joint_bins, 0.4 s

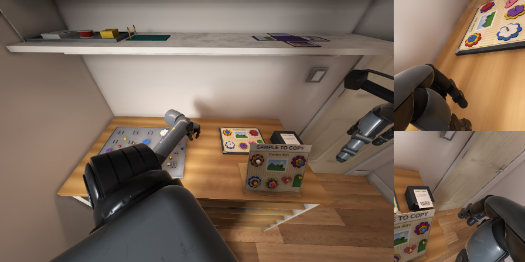R joints 95 50 -57 102 -108 96 -111, 505 13 390, 0 0 -100, 100 0 0, 96, tips 17 -13 122, 29 106 123, 6 107 125, -18 107 121. L joints -20 22 27 122 33 -74 -5, 395 504 55, 0 0 -100, -98 -18 0, 7, tips 17 -30 124, 25 -62 125, 6 -44 75, -13 -40 66. Torso joints 687. Base. Head 54 44. Camera 98 66 625, 42 58 -70, 81 -59 0

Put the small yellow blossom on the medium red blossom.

128 128 128 128 128 128 128 255 128 128 128 128 128 128 128 128 128 128 128 128 84 112 163 152 165 133 94 19 128 128 128 128 128 128 128 128 128 128 128 128 127 128 128 128 128 128
